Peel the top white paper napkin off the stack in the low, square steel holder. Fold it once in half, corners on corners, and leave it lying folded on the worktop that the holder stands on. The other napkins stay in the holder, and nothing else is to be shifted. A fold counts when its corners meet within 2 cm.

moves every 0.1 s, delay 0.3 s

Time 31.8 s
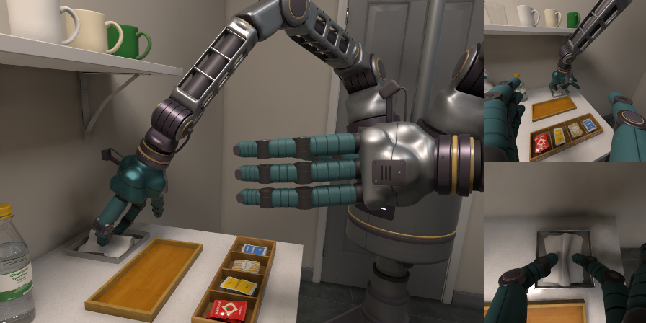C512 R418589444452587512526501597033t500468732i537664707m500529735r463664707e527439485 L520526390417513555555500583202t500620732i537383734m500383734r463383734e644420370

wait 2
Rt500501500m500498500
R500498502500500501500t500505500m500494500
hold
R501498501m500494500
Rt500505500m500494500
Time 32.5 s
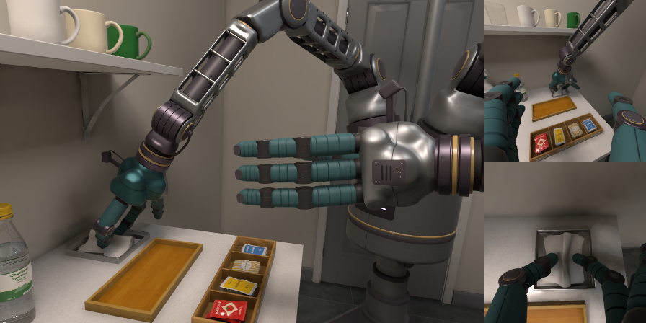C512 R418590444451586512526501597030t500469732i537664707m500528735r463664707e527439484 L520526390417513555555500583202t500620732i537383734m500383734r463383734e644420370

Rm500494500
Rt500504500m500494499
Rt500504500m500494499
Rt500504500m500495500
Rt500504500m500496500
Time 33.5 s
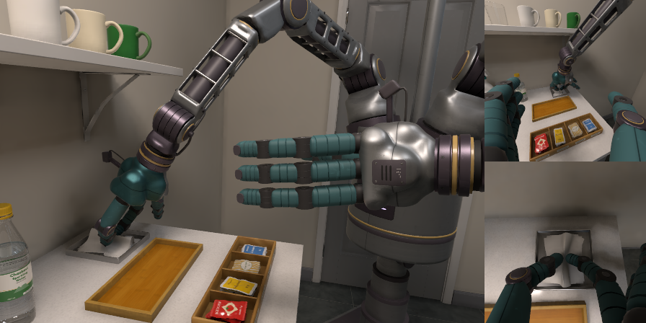C512 R418590444451586512526501597002t500481732i537664707m500512734r463664707e528439484 L520526390417513555555500583202t500620732i537383734m500383734r463383734e644420370

hold
Rt500503499m500496498
Rt500506497i500494505m500491496r500496503
Ri500490508r500492507
Ri500490508r500490508
Rt500506498i500490508r500490508
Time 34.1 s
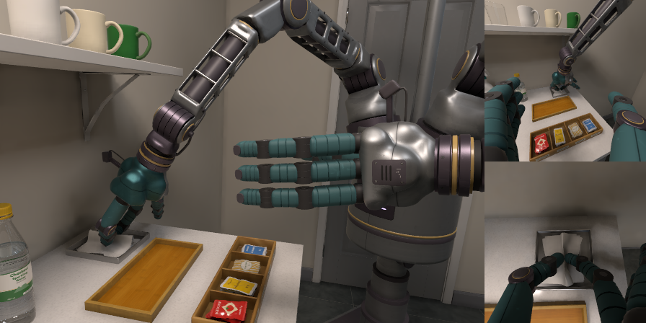C512 R418590444451586512526501597000t500483733i537664707m500511736r463664707e528439484 L520526390417513555555500583202t500620732i537383734m500383734r463383734e644420370

Ri500490507r500490507
Ri500490507r500490507
Ri500490506r500492506
Ri500492505r500492505
hold
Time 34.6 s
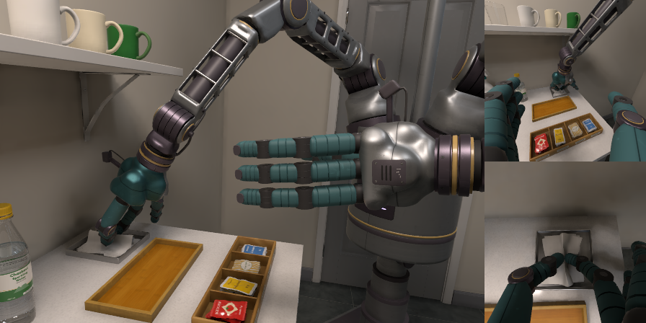C512 R418590444451586512526501597000t500483733i537649719m500510736r463650718e528439484 L520526390417513555555500583202t500620732i537383734m500383734r463383734e644420370

Ri500497502r500498501
Rr500497501
Rr500498501
hold
hold
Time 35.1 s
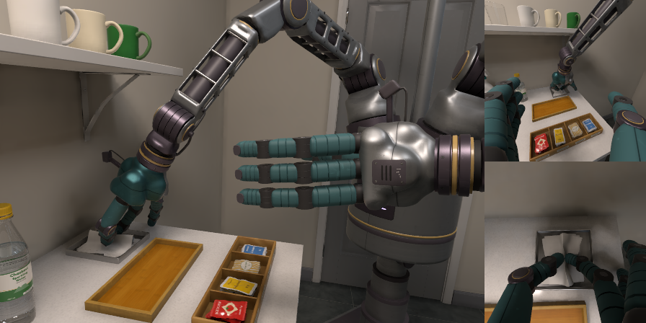C512 R418590444451586512526501597000t500483733i537639725m500510736r463639725e528439484 L520526390417513555555500583202t500620732i537383734m500383734r463383734e644420370

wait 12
R500495502500500499500
R500491501
R500488501501500499500
R501486500
R500484498502500499500e499502500
R499484498e498504499
R499485497502500499500e497505501
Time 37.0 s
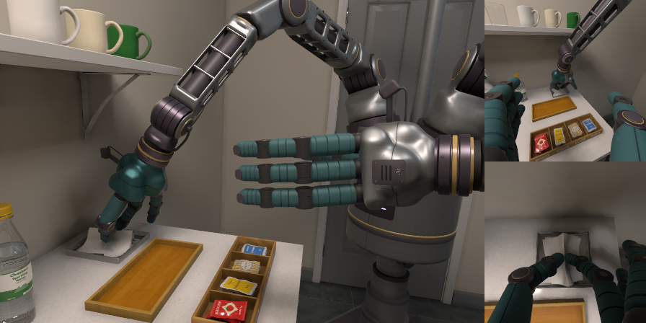C512 R418586444452587513525500597000t500483733i537639725m500510736r463639725e527437486 L520526390417513555555500583202t500620732i537383734m500383734r463383734e644420370

R499486497502501499500e496507501
R499488494501500498500e496510498
R499493494501500498500e496513498
R499496497
hold
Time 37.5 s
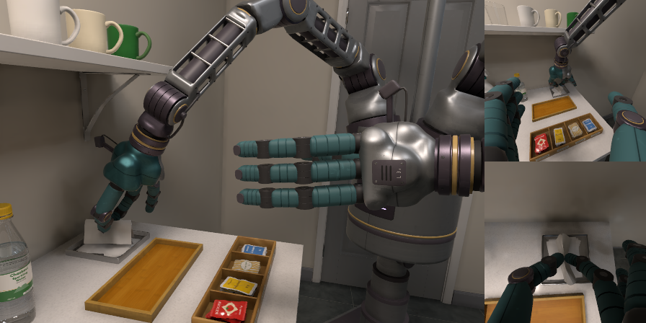C512 R417579441455588516526496597000t500483733i537639725m500510736r463639725e527437486 L520526390417513555555500583202t500620732i537383734m500383734r463383734e644420370

R500498502
hold
hold
hold
hold
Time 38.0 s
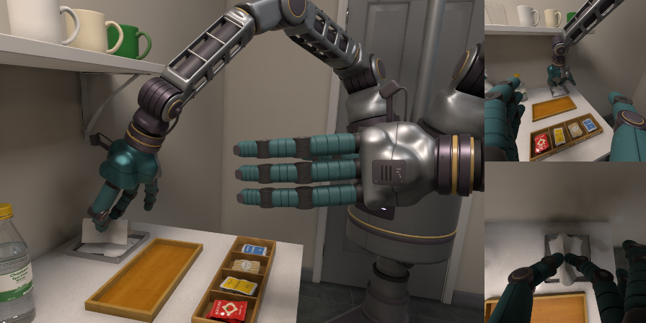C512 R417579440455588517526495596000t500483733i537639725m500510736r463639725e526438486 L520526390417513555555500583202t500620732i537383734m500383734r463383734e644420370

hold
hold
hold
hold
hold
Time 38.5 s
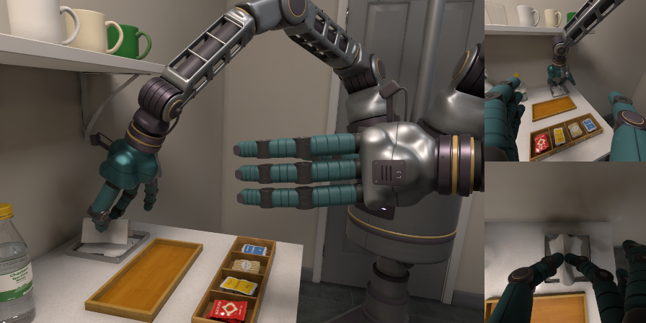C512 R417579440455588517526495597000t500483733i537639725m500510736r463639725e527438486 L520526390417513555555500583202t500620732i537383734m500383734r463383734e644420370

R499503493501500500500
R497507484502500500500
R495507479503500500500
R494503479502500500500
R495498478501500500500
R496495477501499501500
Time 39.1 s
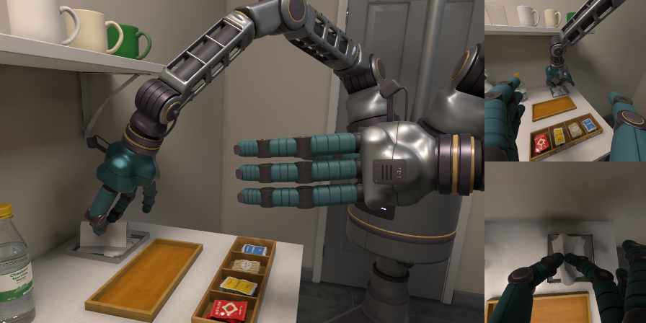C512 R416581435456588519526493596000t500483733i537639725m500510736r463639725e526448483 L520526390417513554555500584202t500620732i537383734m500383734r463383734e644420370

R498499479502494501500e499536492
R500505482504490501500e501532494
R501510485504488502500
R503512484503486502500
R504512485503485502500
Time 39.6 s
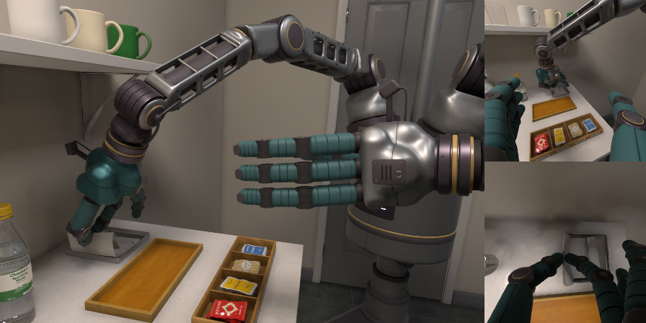C512 R413581423456587522521487597000t500483733i537639725m500510736r463639725e525465478 L521526390417513555555500584202t500620732i537383734m500383734r463383734e644419370

R503510486503485502500
R502507482503487502500
R501506479502489502500
R499504477500491501500
R497502480499493501500
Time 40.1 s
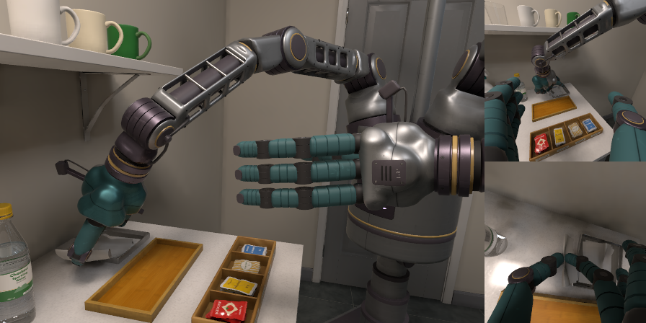C512 R414588414450585517496478598000t500483733i537639725m500510736r463639725e528471475 L520526390417513555555500583202t500620732i537383734m500383734r463383734e644419370

R498499490
R500498498
hold
hold
hold
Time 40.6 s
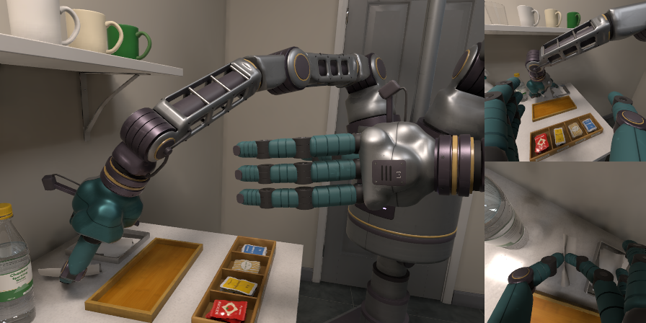C512 R412590403447584512485476596000t500483733i537639725m500510736r463639725e530482472 L520526390417513555555500583202t500620732i537383734m500383734r463383734e644419370

hold
R503497504
hold
hold
R503498503
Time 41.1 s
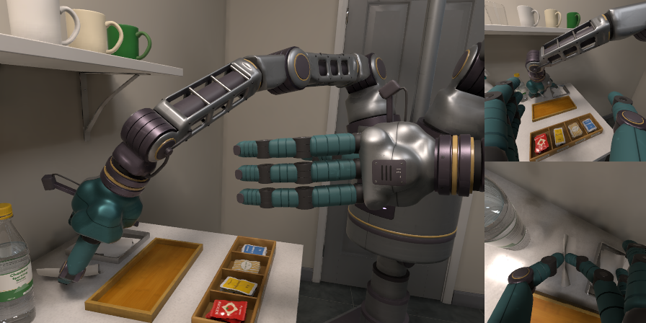C512 R412590403447584512485477596000t500483733i537639725m500510736r463639725e530480473 L520526390417513555555500583202t500620732i537383734m500383734r463383734e644419370

hold
hold
hold
R501497504t500502498i500502499m500495497r500502499
R501497505t500486500i500512493m500514500r500512492
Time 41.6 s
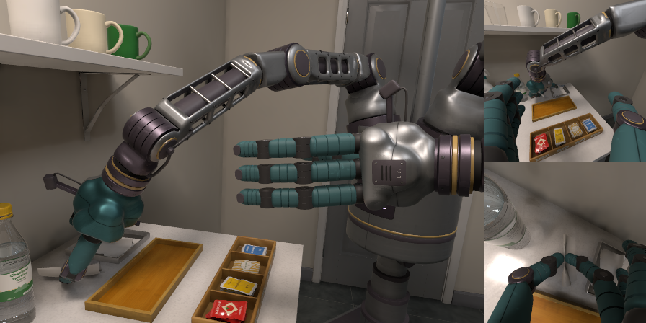C512 R412590403447584512485477596000t500483733i537639725m500510736r463639725e530479473 L520526390417513555555500583202t500620732i537383734m500383734r463383734e644419370

R501496506t500472500i500520486m500535500r500520486
R501496506t500471500i500520485m500542500r500521485
R501495506t500472499i500515488r500515488
R501495506r500508493
R502490506499501501500r500502498
R503484506498503503500
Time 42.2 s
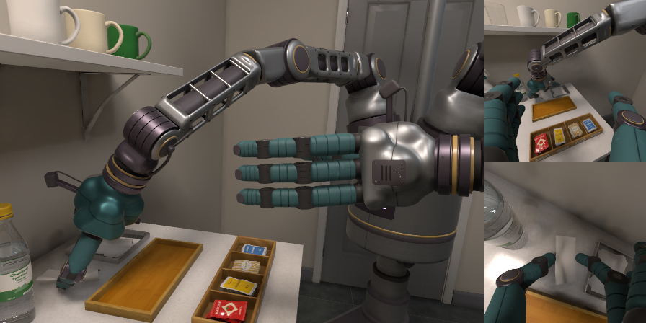C512 R412589405447584511485477596064t500455732i537661710m500548735r463662709e529475473 L520526390417513555555500583202t500620732i537383734m500383734r463383734e644419370

R506478507497505505500t500498500r500506494
R510476507496506505500r500505495e511471495
R514474509496507506500e516469492
R519474510497508506500r500504497e520471490
R524474510497508507500e526471487
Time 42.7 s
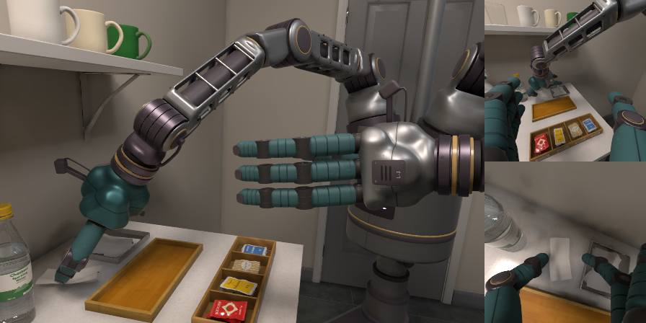C512 R414581407442580511493481598079t500445732i537664707m500553735r463661710e531459473 L520526390417513555555500583202t500620732i537383734m500383734r463383734e644420370

R527476510496509507500r500504496e531475484
R530479511496510508500e534480483
R531480511497510508500r500501499e535485482
R530483511498509507500e535491482
R527485509498509507500e533497483
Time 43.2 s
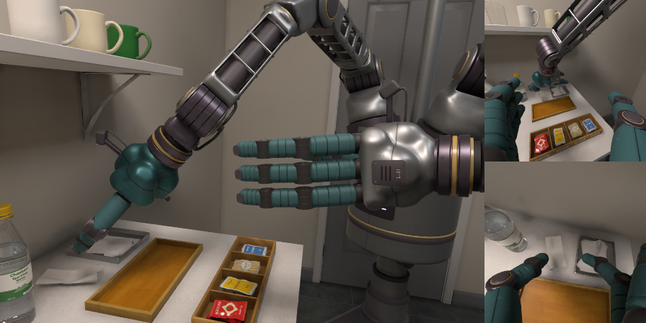C512 R427569412433573512509492599079t500445732i537664707m500553735r463664707e548437466 L520526390417513555555500583202t500620732i537383734m500383734r463383734e644420370

R522488508498509507500e525502486
R517490506499507506500e519505489
R509494504500504503500e509507493
hold
hold
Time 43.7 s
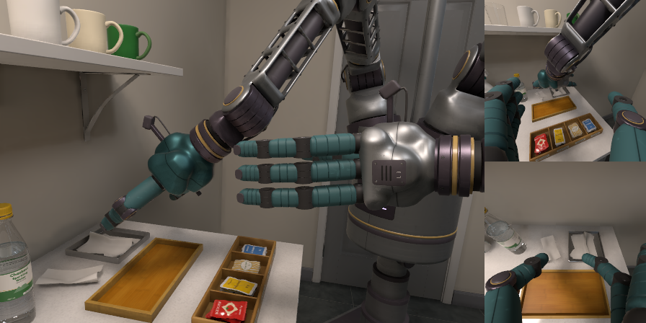C512 R440562416426565518524501597079t500445732i537664707m500553735r463665706e565430458 L520526390417513555555500583202t500620732i537383734m500383734r463383734e644420370

hold
hold
hold
R501499502
R500500501
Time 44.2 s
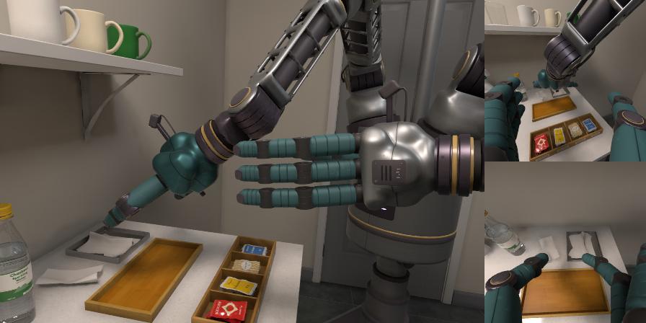C512 R441562416426564520526500597080t500445732i537664707m500553735r463665706e566431458 L520526390417513555555500583202t500620732i537383734m500383734r463383734e644420370

hold
hold
hold
hold
hold
hold
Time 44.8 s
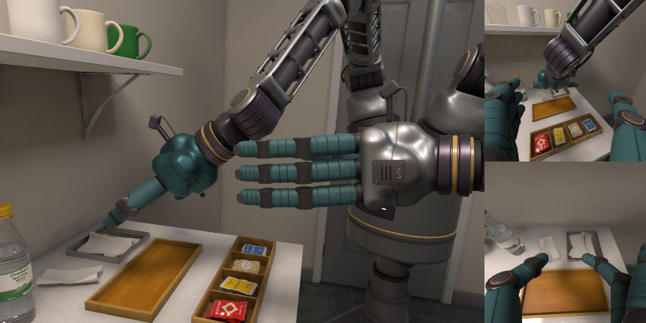C512 R441562416426564520526500597080t500445732i537664707m500553735r463665706e566432457 L520526390417513555555500583202t500620732i537383734m500383734r463383734e644420370

hold
hold
hold
hold
hold
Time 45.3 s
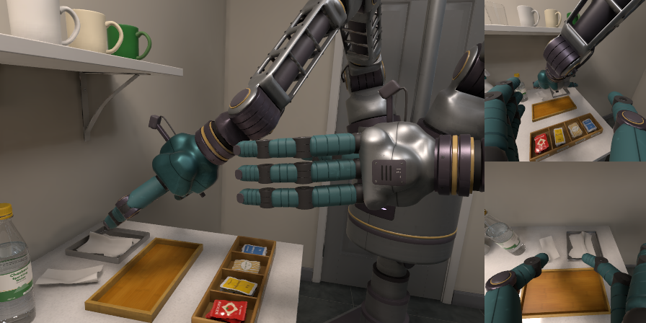C512 R441562416426564520526500597080t500445732i537664707m500553735r463665706e566432458 L520526390417513555555500583202t500620732i537383734m500383734r463383734e644420370

hold
hold
hold
hold
hold
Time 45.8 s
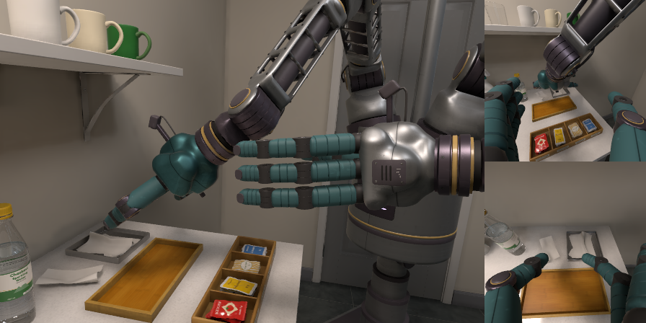C512 R441562416426564520526500597080t500445732i537664707m500553735r463665706e566432458 L520526390417513555555500583202t500620732i537383734m500383734r463383734e644420370

done
